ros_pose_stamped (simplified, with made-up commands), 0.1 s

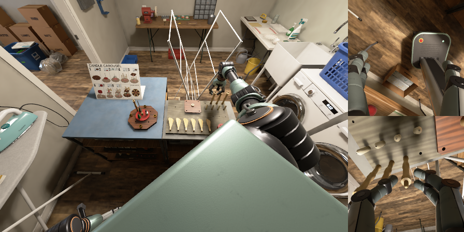R 444 -712 951, 6 -8 -99, 82 58 0, 28, tips 0 -23 146, 12 22 147, -12 21 147. L 225 255 924, 0 4 -100, -3 -100 -4, 126, tips 0 75 145, 12 -74 147, -12 -74 147. Base. Camera 109 -46 1597, 45 -35 -82, -61 -79 0
right_pose: {position: {x: 0.4438, y: -0.7115, z: 0.9508}, orientation: {x: 0.460, y: 0.886, z: -0.023, w: 0.045}}
right_gripper: {position: 0.0278}
right_thumb: {thumb_x: 0.0000, thumb_y: -0.0233, thumb_z: 0.1458}
right_index: {index_x: 0.0115, index_y: 0.0217, index_z: 0.1467}
right_middle: {middle_x: -0.0115, middle_y: 0.0215, middle_z: 0.1471}
left_pose: {position: {x: 0.2255, y: 0.2553, z: 0.9239}, orientation: {x: -1.000, y: 0.014, z: -0.002, w: 0.021}}
left_gripper: {position: 0.1261}
left_thumb: {thumb_x: 0.0000, thumb_y: 0.0751, thumb_z: 0.1454}
left_index: {index_x: 0.0115, index_y: -0.0741, index_z: 0.1465}
left_middle: {middle_x: -0.0115, middle_y: -0.0741, middle_z: 0.1465}
base: {forward: 0.0000, left: 0.0000, turn_left: 0.000}

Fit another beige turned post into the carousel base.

right_pose: {position: {x: 0.4438, y: -0.7116, z: 0.9510}, orientation: {x: 0.461, y: 0.886, z: -0.023, w: 0.046}}
right_gripper: {position: 0.0183}
right_thumb: {thumb_x: 0.0000, thumb_y: -0.0178, thumb_z: 0.1458}
right_index: {index_x: 0.0115, index_y: 0.0167, index_z: 0.1467}
right_middle: {middle_x: -0.0115, middle_y: 0.0159, middle_z: 0.1471}
left_pose: {position: {x: 0.2254, y: 0.2553, z: 0.9240}, orientation: {x: -1.000, y: 0.014, z: -0.002, w: 0.021}}
base: {forward: 0.0001, left: 0.0001, turn_left: 0.000}
